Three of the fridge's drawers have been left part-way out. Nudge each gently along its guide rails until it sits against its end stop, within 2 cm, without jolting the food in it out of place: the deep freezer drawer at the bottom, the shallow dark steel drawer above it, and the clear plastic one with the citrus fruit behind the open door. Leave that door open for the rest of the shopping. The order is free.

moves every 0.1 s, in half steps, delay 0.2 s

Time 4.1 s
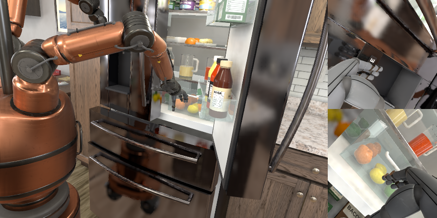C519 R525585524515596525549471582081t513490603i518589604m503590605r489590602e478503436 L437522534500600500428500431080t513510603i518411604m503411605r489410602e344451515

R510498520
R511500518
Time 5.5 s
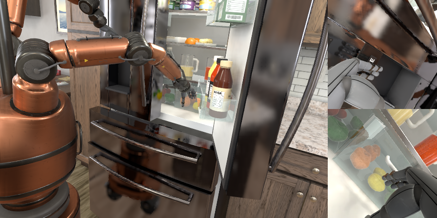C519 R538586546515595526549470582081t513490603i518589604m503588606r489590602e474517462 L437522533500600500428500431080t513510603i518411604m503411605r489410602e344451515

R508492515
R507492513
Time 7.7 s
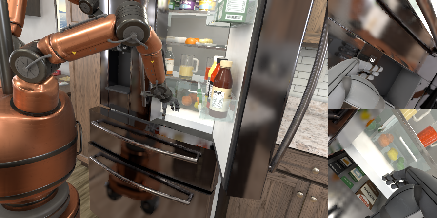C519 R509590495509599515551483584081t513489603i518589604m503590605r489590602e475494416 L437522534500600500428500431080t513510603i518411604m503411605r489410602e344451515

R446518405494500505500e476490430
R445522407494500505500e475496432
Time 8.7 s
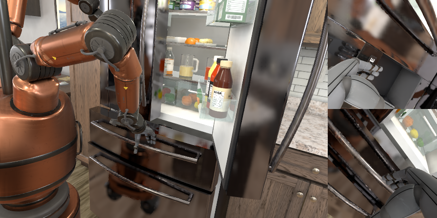C519 R485617455502600504551495586081t513489603i518589604m503590605r489590602e470509387 L437522533500600500428500431080t513510603i518411604m503411605r489410602e344451515

R511566518495500503500
R516542530495500503500
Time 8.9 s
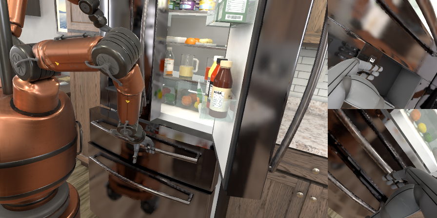C519 R486627456501600502551497586081t513489603i518589604m503590605r489590602e473517389 L437522534500600500428500431080t513510603i518411604m503411605r489410602e344451515

R519520533
R518508531e511512524
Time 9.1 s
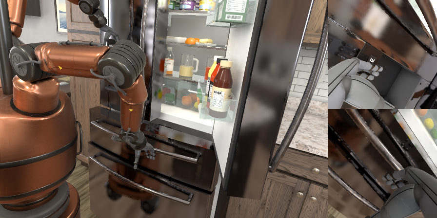C519 R487632459500600500551500586081t513489603i518589604m503590605r489590602e476521394 L437522533500600500428500431080t513510603i518411604m503411605r489410602e344451515

R516500524
R512498521
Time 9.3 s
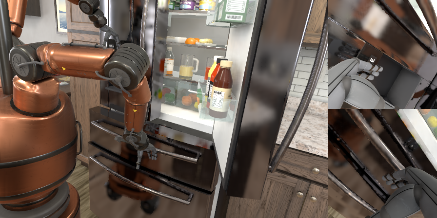C519 R489633462500600500551500586081t513489603i518589604m503590605r489590602e477523397 L437522534500600500428500431080t513510603i518411604m503411605r489410602e344451515

R512498521
R515498526m500502500
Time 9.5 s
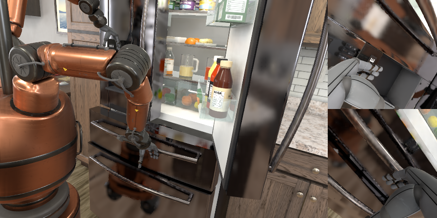C519 R491633464500600500551500586081t513489603i518589604m503588605r489590602e478523399 L437522533500600500428500431080t513510603i518411604m503411605r489410602e344451515

R519500533
R523498541m500504499
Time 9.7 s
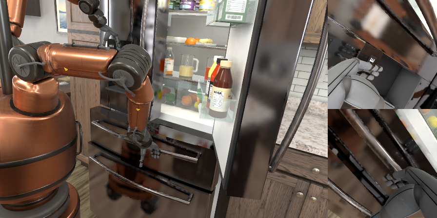C519 R493633467500600500551500586081t513490603i518589604m503587606r489590602e479523401 L437522533500600500428500431080t513510603i518411604m503411605r489410602e344451515

R526498544m500505499
R524498543
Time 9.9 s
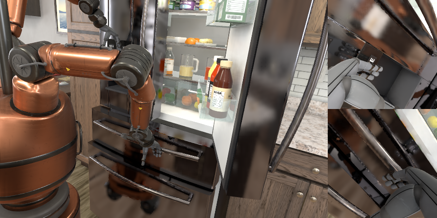C519 R495633472500600500551500586081t513490603i518589604m503587606r489590602e480523405 L437522533500600500428500431080t513510603i518411604m503411605r489410602e344451515

R522498538m500506499
R521498534
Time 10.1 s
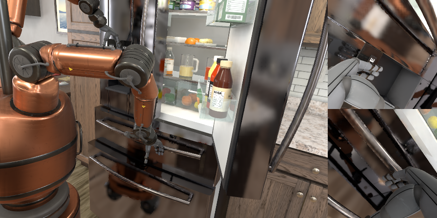C519 R497633475500600500551500586081t513489603i518589604m503589606r489590602e481523410 L437522534500600500428500431080t513510603i518411604m503411605r489410602e344451515

R516498528m500503499
R514498523
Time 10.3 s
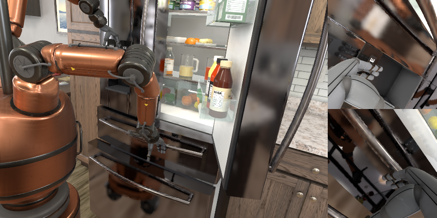C519 R499633479500600500551500586081t513489603i518589604m503591605r489590602e482523414 L437522534500600500428500431080t513510603i518411604m503411605r489410602e344451515

R511498518m500501499
R508500513
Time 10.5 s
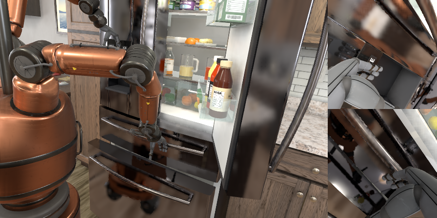C519 R501633482500600500551500586081t513489603i518589604m503592605r489590602e482523416 L437522534500600500428500431080t513510603i518411604m503411605r489410602e344451515

Rm500498500
Rm500498501
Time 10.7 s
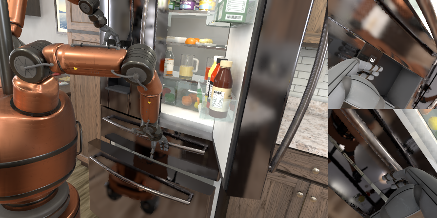C519 R502633483500600500551500586081t513489603i518589604m503592604r489590602e482523418 L437522534500600500428500431080t513510603i518411604m503411605r489410602e344451515

R500498500m500498501
hold
hold
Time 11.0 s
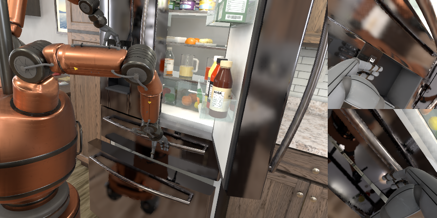C519 R502633483500600500551500586081t513489603i518589604m503590605r489590602e482523418 L437522534500600500428500431080t513510603i518411604m503411605r489410602e344451515

hold
R483504488
R462510475
R439516460
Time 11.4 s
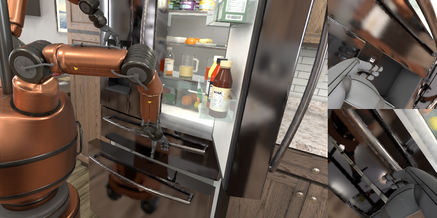C519 R502633483500600500551500586081t513489603i518589604m503590605r489590602e482523417 L437522534500600500428500431080t513510603i518411604m503411605r489410602e344451515

R422524448e490526438
R414534442
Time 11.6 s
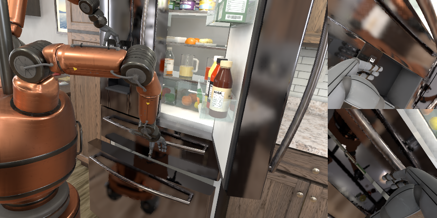C519 R496635480500600500551500586081t513489603i518589604m503590605r489590602e482525413 L437522534500600500428500431080t513510603i518411604m503411605r489410602e344451515

R414542442
R418552447
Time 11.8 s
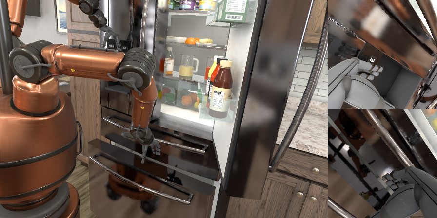C519 R487638474500600500551500586081t513489603i518589604m503590605r489590602e480529406 L437522534500600500428500431080t513510603i518411604m503411605r489410602e344451515

R427564452
R441578461
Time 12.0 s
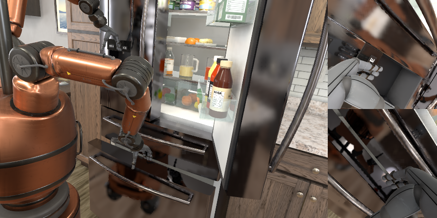C519 R478643467500600500551500586081t513489603i518589604m503590605r489590602e478536400 L437522533500600500428500431080t513510603i518411604m503411605r489410602e344451515

R457588470e467590473
R474598482e464594487
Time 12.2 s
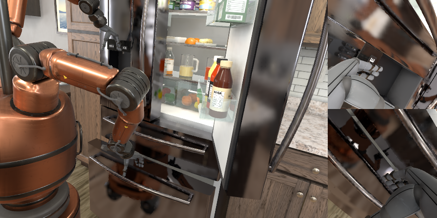C519 R470650463500600500551500586081t513489603i518589604m503590605r489590602e475545397 L437522534500600500428500431080t513510603i518411604m503411605r489410602e344451515

R490604493e464592501
R498602499e463588511
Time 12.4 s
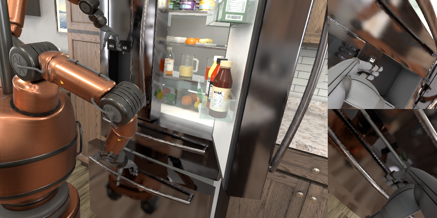C519 R466660460500600500551500586081t513489603i518589604m503590605r489590602e471555395 L437522534500600500428500431080t513510603i518411604m503411605r489410602e344451515

R503594505e462580515
R510572516
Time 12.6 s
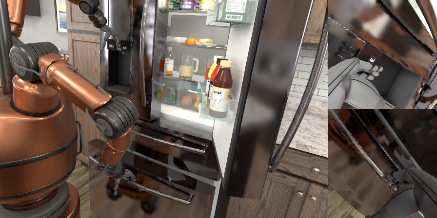C519 R466672460500600500551500586081t513489603i518589604m503590605r489590602e467565396 L437522534500600500428500431080t513510603i518411604m503411605r489410602e344451515

R517550526
R520526531
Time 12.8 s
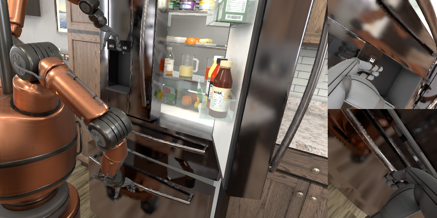C519 R466682460500600500551500586081t513489603i518589604m503590605r489590602e463572398 L437522534500600500428500431080t513510603i518411604m503411605r489410602e344451515

R520510531
R517500526
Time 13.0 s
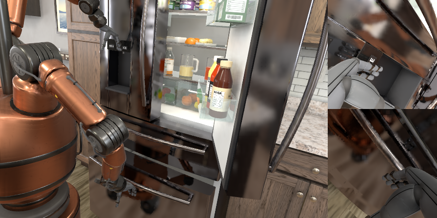C519 R468687464500600500551500586081t513489603i518589604m503590605r489590602e463575402 L437522534500600500428500431080t513510603i518411604m503411605r489410602e344451515

R512498523
R512498521
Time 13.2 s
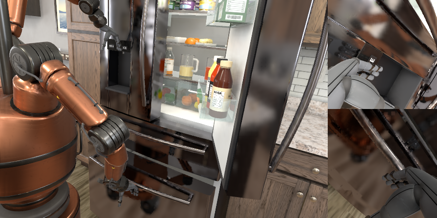C519 R470687467500600500551500586081t513489603i518589604m503590605r489590602e464575405 L437522534500600500428500431080t513510603i518411604m503411605r489410602e344451515

R514500523
R519498533m500503499
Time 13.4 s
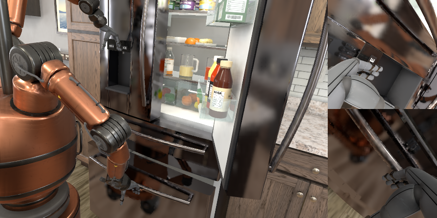C519 R471687469500600500551500586081t513489603i518589604m503588606r489590602e465575407 L437522534500600500428500431080t513510603i518411604m503411605r489410602e344451515

R523500541m500506498
R527500546m500508498
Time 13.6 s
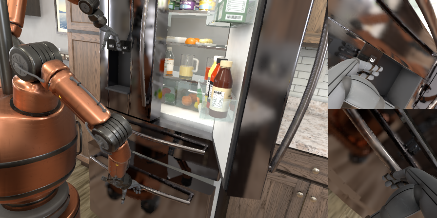C519 R473687471500600500552500586081t513489603i518589604m503585607r489590602e465575409 L437522533500600500428500431080t513510603i518411604m503411605r489410602e344451515

R527498546
R527498546m500508498
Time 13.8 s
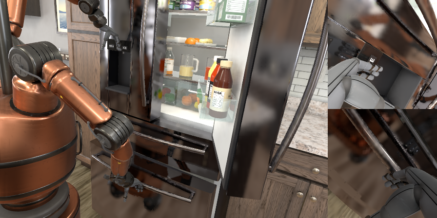C519 R475687475500600500552499586081t513489603i518589604m503585606r489590602e466576414 L437522533500600500428500431080t513510603i518411604m503411605r489410602e344451515

R526498544
R522498538
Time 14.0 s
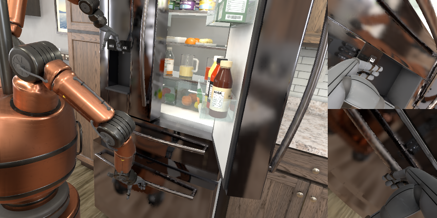C519 R478687480500600500551500586081t513489603i518589604m503589606r489590602e467575419 L437522534500600500428500431080t513510603i518411604m503411605r489410602e344451515

R519498533m501504499
R517498526m501501500
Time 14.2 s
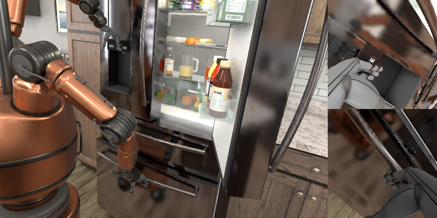C519 R481687485500600500551500586081t513489603i518589604m503592605r489590602e468575423 L437522534500600500428500431080t513510603i518411604m503411605r489410602e344451515

R514498521m500497501
R511500518m500496501
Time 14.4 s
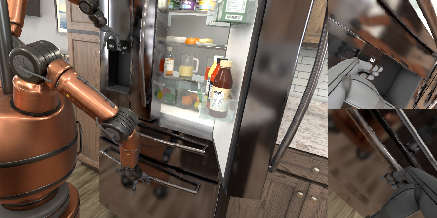C519 R483687488500600500551500586081t513489603i518589604m503594604r489590602e468575427 L437522534500600500428500431080t513510603i518411604m503411605r489410602e344451515

R507500513
hold
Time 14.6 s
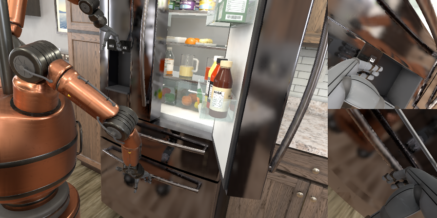C519 R484687490500600500551500586081t513489603i518589604m504592605r489590602e468575429 L437522534500600500428500431080t513510603i518411604m503411605r489410602e344451515

R501498503m500499500
hold
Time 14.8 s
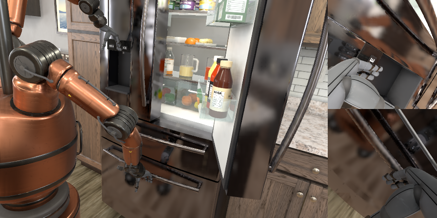C519 R485687492500600500551500586081t513490603i518589604m504590605r489590602e468575429 L437522534500600500428500431080t513510603i518411604m503411605r489410602e344451515

R500500500
R497500497
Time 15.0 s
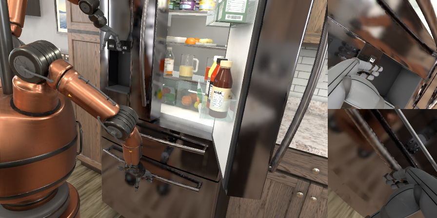C519 R485687492500600500551500586081t513490603i518589604m504590605r489590602e468575430 L437522534500600500428500431080t513510603i518411604m503411605r489410602e344451515

R490492484e503496476
R482482469
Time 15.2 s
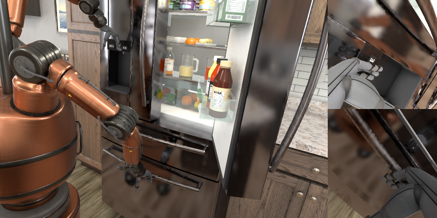C519 R485687492500600500551500586081t513490603i518589604m504590605r489590602e468575429 L437522534500600500428500431080t513510603i518411604m503411605r489410602e344451515

R470472449
R460466433
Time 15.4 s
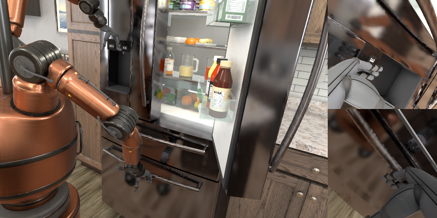C519 R484686490500600500551500586081t513490603i518589604m504590605r489590602e469574425 L437522534500600500428500431080t513510603i518411604m503411605r489410602e344451515

R459466431
R463468438
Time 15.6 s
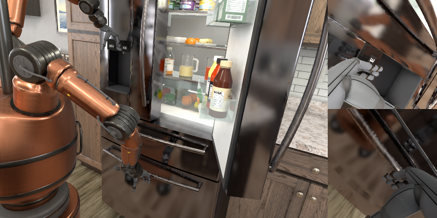C519 R480683483500600500551500586081t513490603i518589604m504590605r489590602e470570418 L437522534500600500428500431080t513510603i518411604m503411605r489410602e344451515

R473476454
R482484469
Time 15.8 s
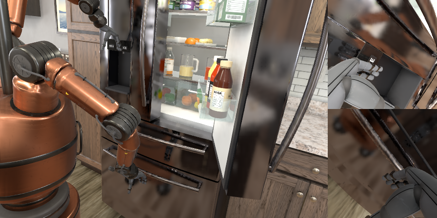C519 R476679476500600500551500586081t513490603i518589604m504590605r489590602e471567411 L437522534500600500428500431080t513510603i518411604m503411605r489410602e344451515

R490492484
hold
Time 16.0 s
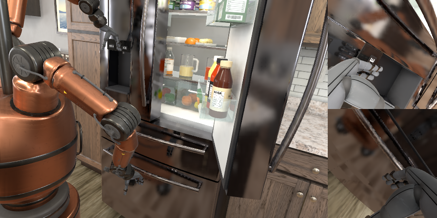C519 R473676471500600500551500586081t513490603i518589604m504590605r489590602e471565407 L437522534500600500428500431080t513510603i518411604m503411605r489410602e344451515

hold
R500500500
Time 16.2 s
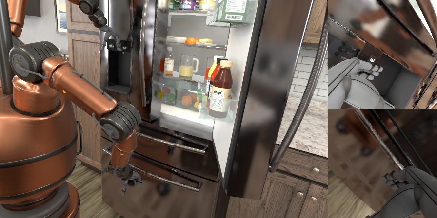C519 R472676470500600500551500586081t513490603i518589604m504590605r489590602e471565407 L437522534500600500428500431080t513510603i518411604m503411605r489410602e344451515

hold
hold
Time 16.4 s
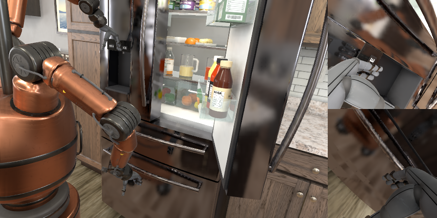C519 R472676470500600500551500586081t513490603i518589604m504590605r489590602e471565407 L437522534500600500428500431080t513510603i518411604m503411605r489410602e344451515

hold
hold
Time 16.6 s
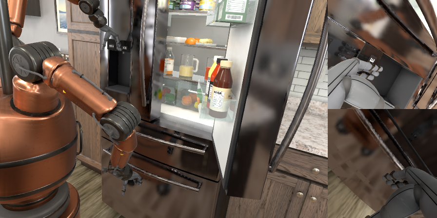C519 R472676470500600500551500586081t513490603i518589604m504590605r489590602e471565407 L437522534500600500428500431080t513510603i518411604m503411605r489410602e344451515

hold
hold
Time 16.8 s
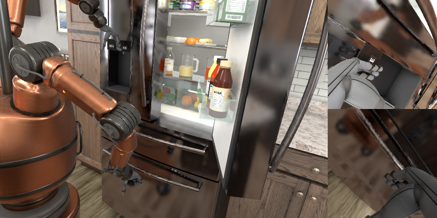C519 R472676470500600500551500586081t513490603i518589604m504590605r489590602e471565407 L437522534500600500428500431080t513510603i518411604m503411605r489410602e344451515

hold
hold
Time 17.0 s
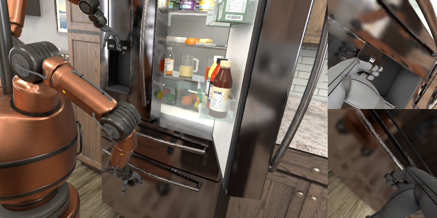C519 R472676470500600500551500586081t513490603i518589604m504590605r489590602e471565407 L437522534500600500428500431080t513510603i518411604m503411605r489410602e344451515

done
